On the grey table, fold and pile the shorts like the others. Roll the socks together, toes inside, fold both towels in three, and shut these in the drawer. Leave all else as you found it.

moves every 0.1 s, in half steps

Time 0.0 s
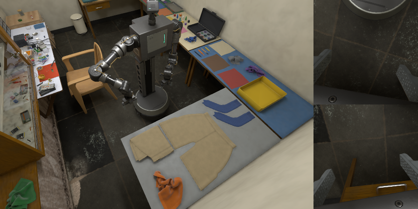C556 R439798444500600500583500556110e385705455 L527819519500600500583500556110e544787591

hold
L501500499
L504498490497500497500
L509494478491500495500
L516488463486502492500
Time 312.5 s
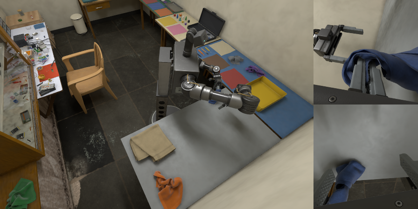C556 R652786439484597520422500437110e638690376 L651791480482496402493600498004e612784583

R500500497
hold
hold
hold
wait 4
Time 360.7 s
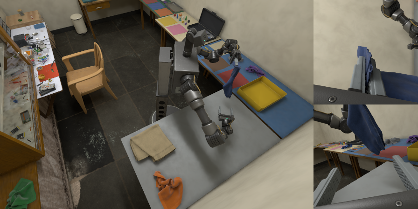C556 R652780429519491598598500481088e595736340 L655702474482500402503600499004e647753568

L500540500502500504500
L500534500502500504500
L501524501500500503500
L500514500
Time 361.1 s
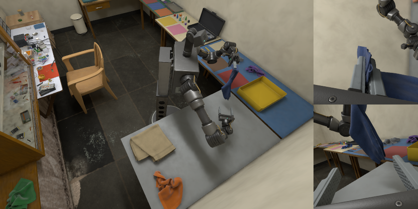C556 R652780429519491598598500481088e595736340 L655709474482500402501600500004e644758569

hold
hold
hold
hold
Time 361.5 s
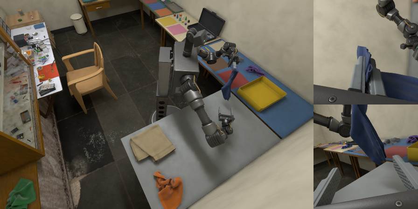C556 R652780429519491598598500481088e595736340 L655710473482500402500600500004e644759569

hold
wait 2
R506500503497496500500
R514500505492492500500
R524502509489486500500
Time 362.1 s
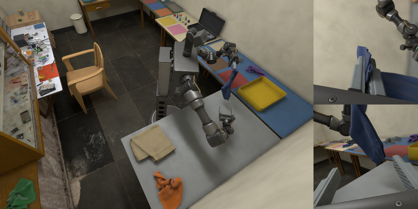C556 R654780430516494598599500483088e597736340 L655710473482500402500600500004e644759569

R529502510486480500500
R532504513484478499500
R533502512482478499500
R531504510482480499500
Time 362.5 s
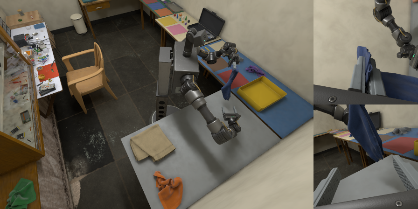C556 R660781432502504600600498498088e607731345 L655710473482500402500600500004e644759569

R533502509482480499500
R531504510483480501500
R531502510483480501500
R531504510483480501500
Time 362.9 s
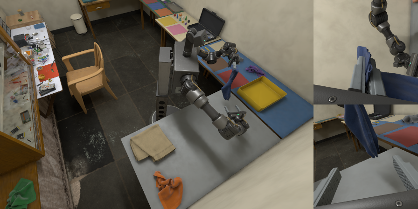C556 R665781434490514598599499510088e618726351 L655710473482500402500600500004e644759569

R533502509483480501500
R526502508487484499500
R519502506490488499500
R509502503493494499500
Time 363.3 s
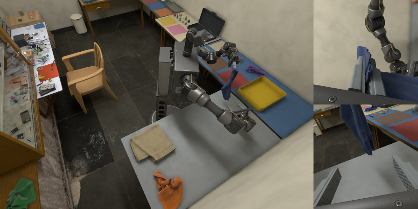C556 R672782436477524594597500523088e627722359 L655710474482500402500600500004e644759569

hold
hold
hold
hold
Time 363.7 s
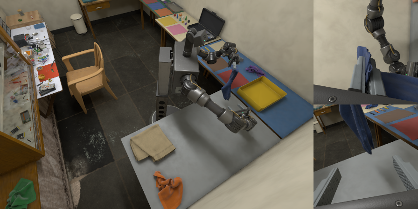C556 R672782436476526594597500524088e627721360 L655710473482500402500600500004e644759569

R503496508497496500500
R506492520494492497500
R508490532489488495500
R510490542484484493500 L500500503
